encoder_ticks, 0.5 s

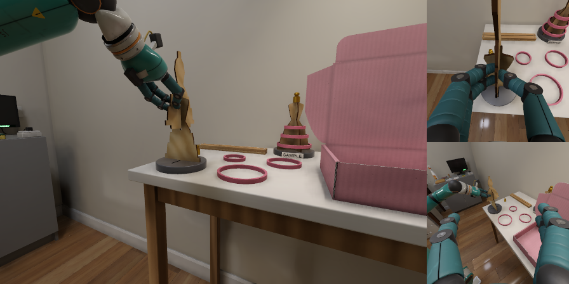R joints 2 91 90 144 -67 56 -57, 336 -187 371, 70 65 -29, 67 -74 -6, 126, tips 0 -75 146, 12 74 147, -12 74 147. L joints 80 68 -29 126 -133 80 -41, 603 172 166, 79 -20 -58, -29 -96 -6, 0, tips 0 7 146, 12 -9 146, -12 -8 146. Torso joints 352. Base. Head 8 8. Camera 183 13 133, 98 14 -14, 14 -99 0
2068,3079,3072,3684,1286,2683,1405,126,0,-75,146,12,74,147,-12,74,147,2956,2824,1718,3484,538,2954,1582,0,0,7,146,12,-9,146,-12,-8,146,352,0,0,2048,2139,2140

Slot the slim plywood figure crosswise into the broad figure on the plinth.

2068,3079,3072,3684,1286,2683,1405,126,0,-75,146,12,74,147,-12,74,147,2939,2822,1711,3487,519,2942,1586,0,0,-13,135,12,9,138,-12,10,137,352,0,0,2048,2138,2139
